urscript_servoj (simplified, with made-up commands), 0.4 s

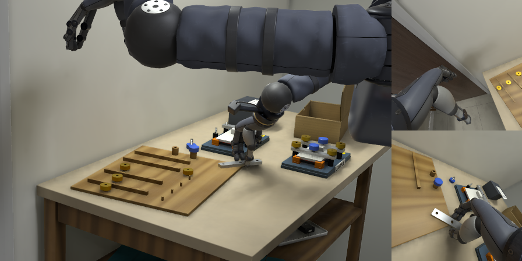R joints 24 75 -63 116 17 -73 110, 410 -430 25, 2 -2 -100, 64 -77 3, 27, tips 15 26 124, 24 67 125, 7 68 125, -10 40 66, -22 39 60. L joints 86 13 -67 86 49 -97 62, 611 -3 358, 0 0 -100, -100 0 0, 96, tips 15 12 123, 21 -106 124, 4 -106 125, -13 -107 122, -28 -104 102. Torso joints 751. Base. Camera 72 1142 578, 28 -92 -29, -95 -30 6
right: servoj([0.4206, 1.3039, -1.0990, 2.0315, 0.3000, -1.2787, 1.9239])
right: rq_move(184)
right: set_thumb([0.015, 0.026, 0.124])
right: set_index([0.024, 0.067, 0.125])
right: set_middle([0.007, 0.068, 0.125])
right: set_ring([-0.010, 0.040, 0.066])
right: set_little([-0.022, 0.039, 0.060])
left: servoj([1.5077, 0.2185, -1.1661, 1.4975, 0.8621, -1.6937, 1.0882])
left: rq_move(0)
left: set_thumb([0.015, 0.012, 0.123])
left: set_index([0.021, -0.106, 0.124])
left: set_middle([0.004, -0.106, 0.125])
left: set_ring([-0.013, -0.107, 0.122])
left: set_little([-0.028, -0.104, 0.102])
set_torso([0.751])
set_base([0.000, 0.000, 0.0000])

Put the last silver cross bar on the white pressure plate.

right: servoj([0.4183, 1.3129, -1.1003, 2.0224, 0.3074, -1.2450, 1.9032])
right: rq_move(183)
right: set_thumb([0.015, 0.026, 0.125])
right: set_middle([0.006, 0.068, 0.125])
right: set_ring([-0.010, 0.040, 0.065])
right: set_little([-0.021, 0.039, 0.059])
set_base([0.000, 0.000, -0.0002])
